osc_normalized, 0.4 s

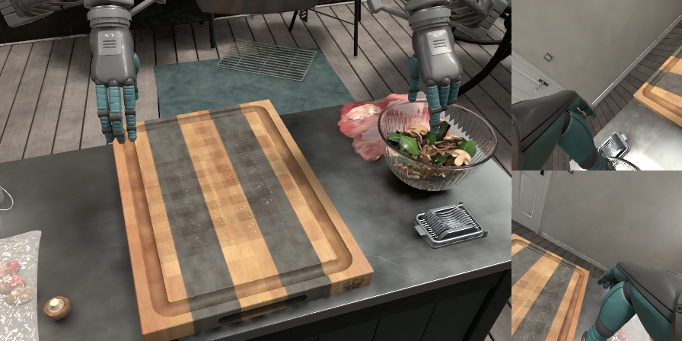R 573 -276 257, 0 0 -100, 100 0 0, 96, tips 15 -12 123, 21 106 124, 4 106 125, -13 107 122. L 597 223 242, -1 10 -100, -100 -3 1, 57, tips 15 3 125, 15 -96 125, 6 -44 74, -10 -40 66. Base. Camera 1264 -145 723, -75 8 -66, 11 99 0

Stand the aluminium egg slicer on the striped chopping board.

[0.000, 0.000, 0.000, 0.000, 0.000, 0.000, -1.00, 0.000, 0.000, 0.000, 0.000, 0.000, 0.000, 0.000, 0.000, 0.000, 0.000, 0.000, 0.000, 0.332, -0.015, -0.406, 0.341, 0.031, 0.095, 0.36, 0.007, -0.131, 0.003, 0.008, 0.150, 0.003, -0.001, -0.003, -0.017, 0.000, 0.000, -0.015, 0.000, 0.000, 0.000]
